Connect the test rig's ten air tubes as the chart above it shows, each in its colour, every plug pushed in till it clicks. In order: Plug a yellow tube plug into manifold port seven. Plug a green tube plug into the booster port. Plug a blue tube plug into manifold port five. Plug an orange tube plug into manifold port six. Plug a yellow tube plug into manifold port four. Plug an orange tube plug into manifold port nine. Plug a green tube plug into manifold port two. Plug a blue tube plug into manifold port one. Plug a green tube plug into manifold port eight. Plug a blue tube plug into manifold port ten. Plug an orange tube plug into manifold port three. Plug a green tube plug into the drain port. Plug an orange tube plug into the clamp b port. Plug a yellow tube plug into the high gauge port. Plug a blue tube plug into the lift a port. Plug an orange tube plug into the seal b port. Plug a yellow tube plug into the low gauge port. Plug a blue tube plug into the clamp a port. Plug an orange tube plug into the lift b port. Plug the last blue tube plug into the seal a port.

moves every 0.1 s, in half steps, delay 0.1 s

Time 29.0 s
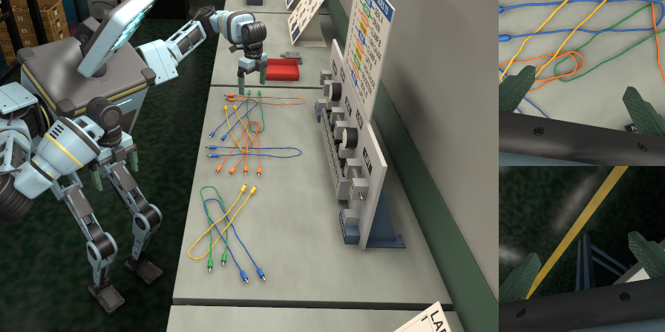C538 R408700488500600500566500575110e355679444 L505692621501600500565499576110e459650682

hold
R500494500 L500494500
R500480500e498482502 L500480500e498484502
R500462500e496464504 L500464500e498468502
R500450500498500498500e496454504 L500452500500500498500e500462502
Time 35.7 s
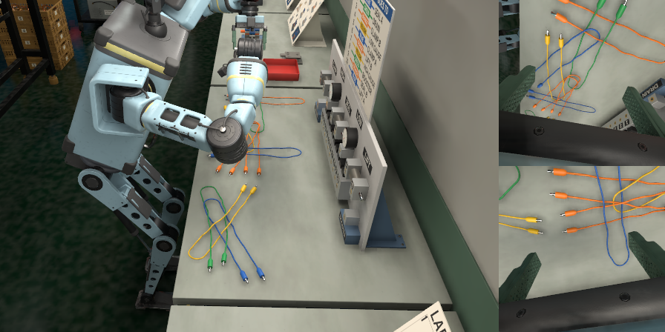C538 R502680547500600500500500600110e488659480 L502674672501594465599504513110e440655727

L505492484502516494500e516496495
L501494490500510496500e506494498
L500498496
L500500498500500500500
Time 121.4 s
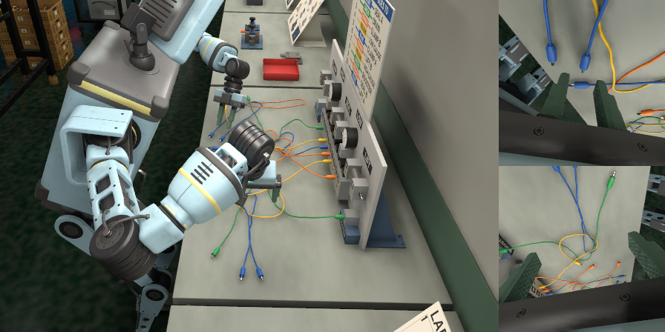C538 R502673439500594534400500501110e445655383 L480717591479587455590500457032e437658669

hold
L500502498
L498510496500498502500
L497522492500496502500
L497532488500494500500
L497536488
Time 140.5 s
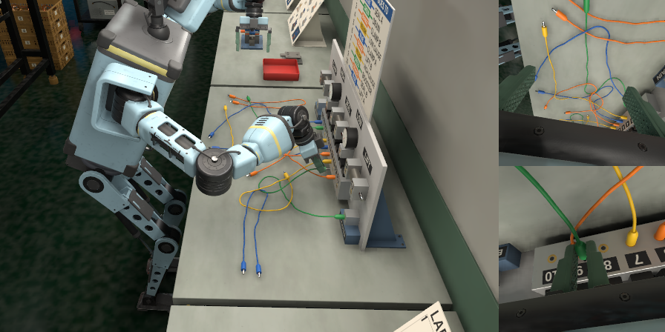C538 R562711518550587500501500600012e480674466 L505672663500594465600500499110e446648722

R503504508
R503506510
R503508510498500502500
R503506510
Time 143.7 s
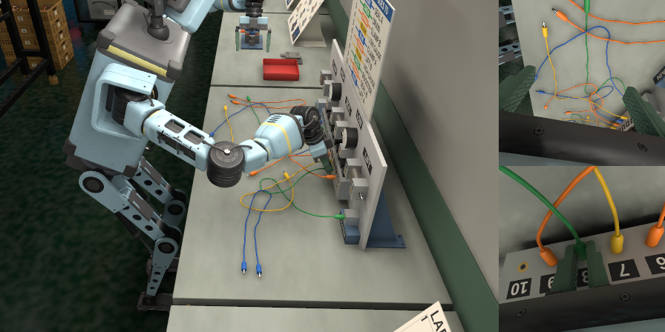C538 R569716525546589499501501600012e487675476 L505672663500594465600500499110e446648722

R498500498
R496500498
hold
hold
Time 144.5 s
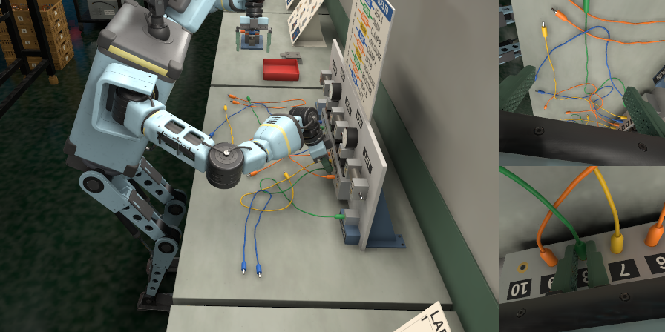C538 R569717525548588500501500600012e486675475 L505672663499594465600500499110e446648722

hold
hold
hold
hold
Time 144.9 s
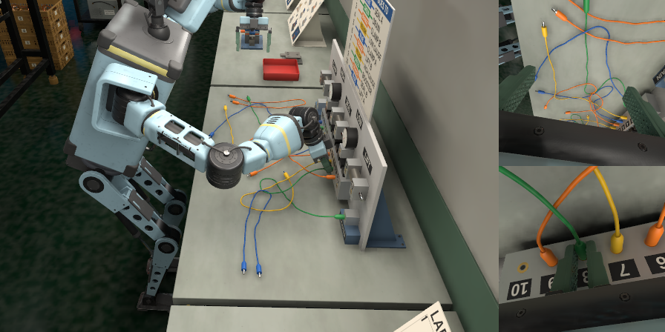C538 R569717525548588500501500600012e486675475 L505672663499594465600500499110e446648722

hold
hold
hold
hold
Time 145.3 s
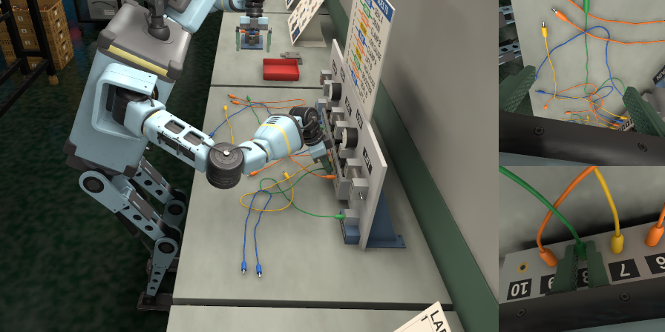C538 R569717525548588500501500600012e486675475 L505672663499594465600500499110e446648722

hold
hold
hold
R500500500500500500500
hold
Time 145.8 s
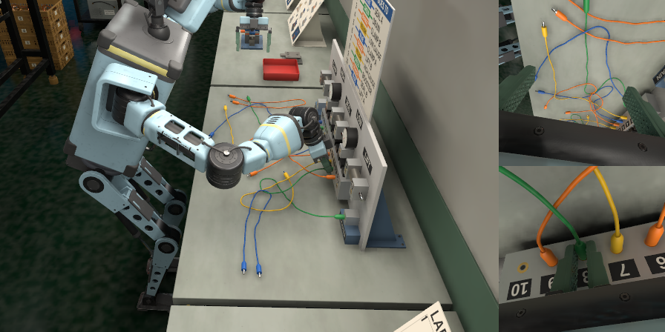C538 R569717525548588500501500600012e486675475 L505672663499594465600500499110e446648722

hold
hold
R498500500500500500516
hold
hold
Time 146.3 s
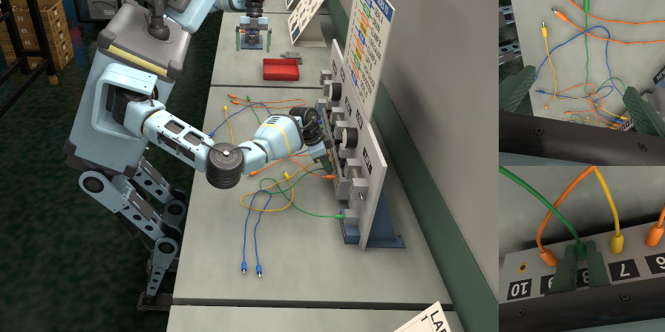C538 R569717525548588500501500600021e486676475 L505672663499594465600500499110e446648722

hold
hold
R494494498
R482484495498502502500
R465472486498508500500
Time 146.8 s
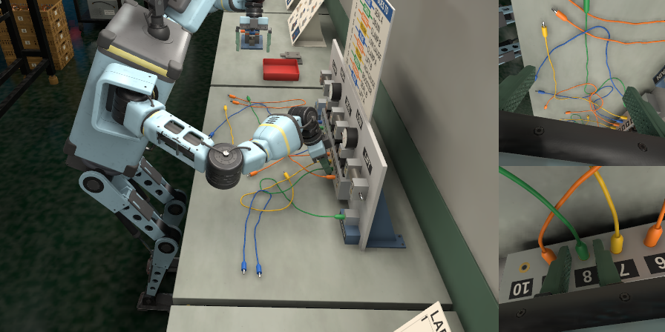C538 R568716525547588500501500600028e486675474 L505672663499594465600500499110e446648722

R446464472500518500500
R428466453500530500500
R419472438500542500500
R414480424500550500500e454488445
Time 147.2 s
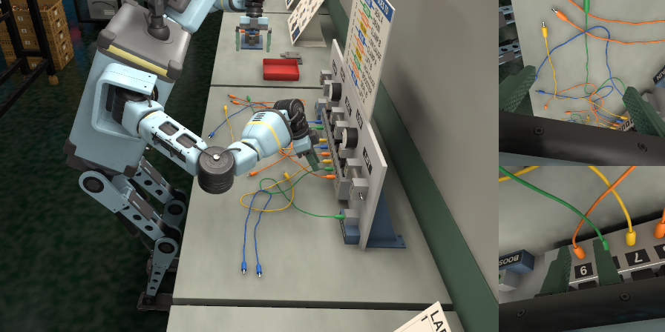C538 R555709518547588491518500598028e481673467 L505672663500594465600500499110e446648722

R414484418500554500500e452486447
R419492412500554500500e448490450
R427500405500552500500e444492452
R435508398498550500500e438492452
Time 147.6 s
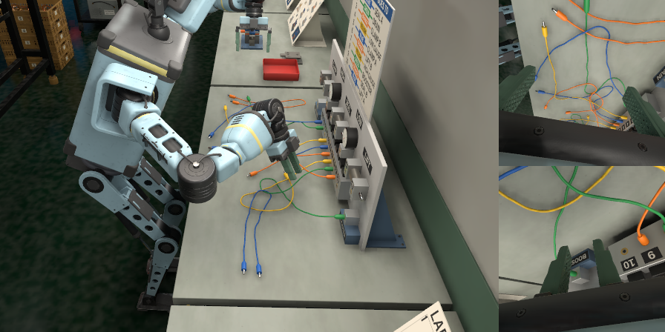C538 R537705500541587474554499584028e470671455 L505672663499594465600500499110e446648722

R440514394498548500503e435488455
R444516392500548502500
R442518392500548502500
R442516394498548500500
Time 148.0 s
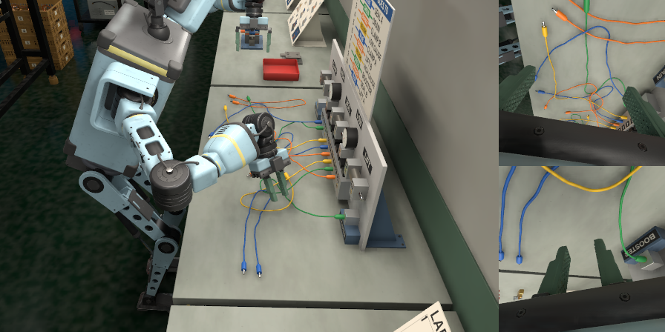C538 R524708477529587461581500559031e456669445 L505672663500594465600500499110e446648722

R444516396498548500500
R444516396500548500500
R444520396500546500500
R447524402498544502500
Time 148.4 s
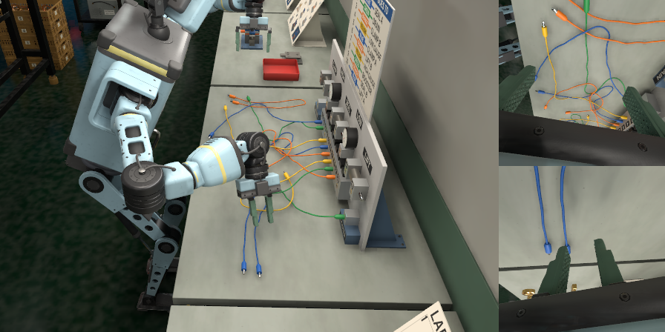C538 R511712454513587452597500526031e442665439 L505672663500594465600500499110e446648722

R452528413498540502500
R461526433500530500500
R475518456500520500500
R486510477500512500500
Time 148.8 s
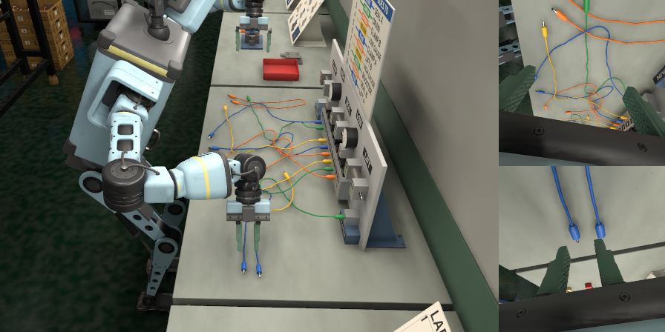C538 R501717436500587450600500500031e431661436 L505672663500594465600500499110e446648722

R495504490
hold
hold
hold
R500508500498498500500
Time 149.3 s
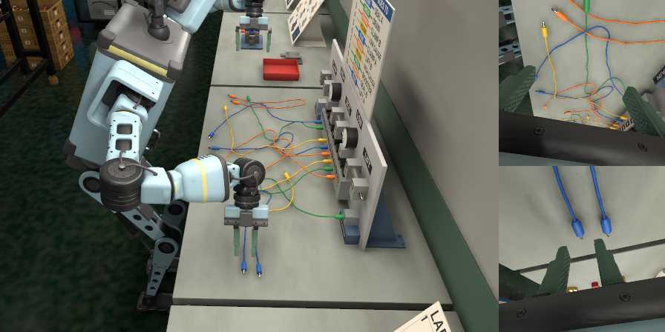C538 R500718434498587450600500496031e430661436 L505672663500594465600500499110e446648722

R498516498
R498526496500496500500
R498532494
R498534496500498500500
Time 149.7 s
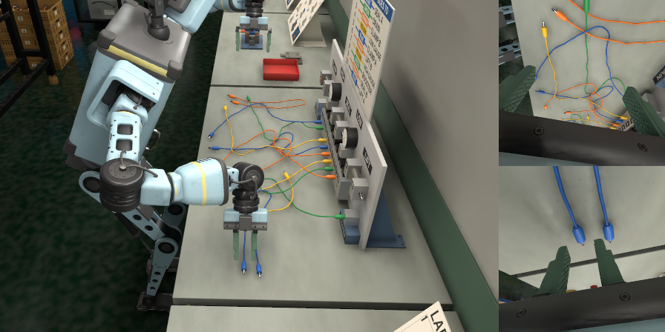C538 R500722434499586450600500498031e430661436 L505672663500594465600500499110e446648722

R500528500
R500520500
R500512500500500500469
R500506500
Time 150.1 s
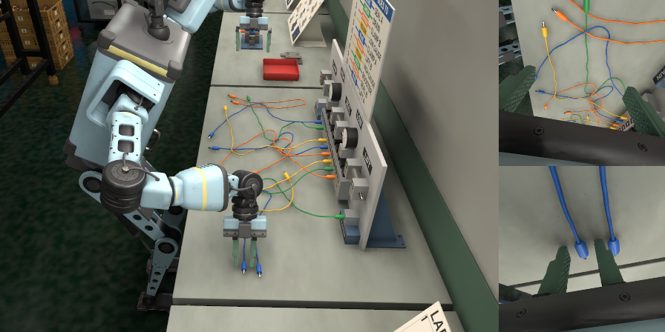C538 R500728433499586449600500499031e430662436 L505672663500594465600500499110e446648722

hold
hold
R500496500
R502480504500496500500
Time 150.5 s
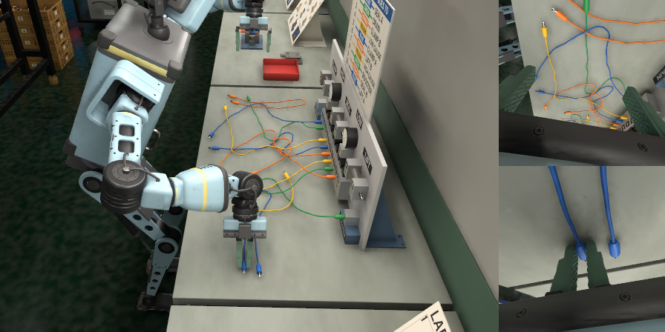C538 R500728434499586449600500499012e431663436 L505672663500594465600500499110e446648722

R509462509500492500500
R520450523500482500500
R533446540500470500500
R551454563500452500500
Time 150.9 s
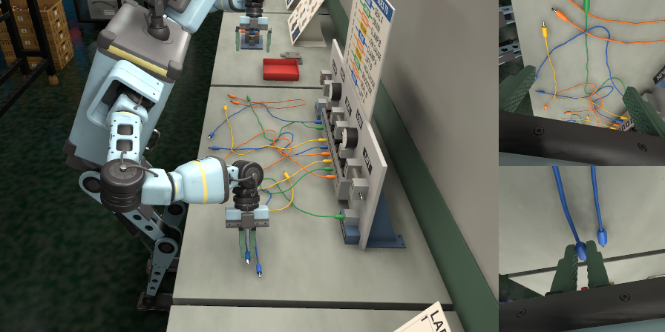C538 R503719437505586450600500509012e430661436 L505672663500594465600500499110e446648722

R568464581500438500500e537506507
R577474597500430500500
R584476604500424498500
R582480608500422500500
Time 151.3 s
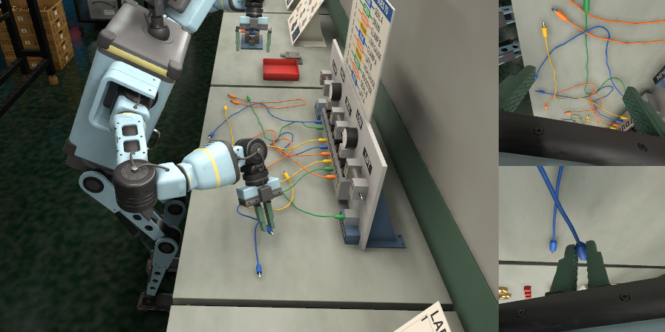C538 R518712456527586457584501554012e438663438 L505672663500594465600500499110e446648722

R582480608502422500500
R580482607502426500500
R579486601500430498500
R578494587500440498500
